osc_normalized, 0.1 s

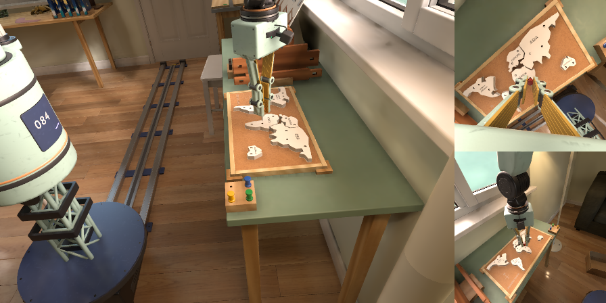R 739 41 87, 0 0 -100, -72 -69 0, 14. Camera 660 -680 504, -4 78 -62, 99 -3 -10

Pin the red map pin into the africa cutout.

[-0.002, 0.002, -0.025, 0.000, 0.000, 0.000, 1.00]
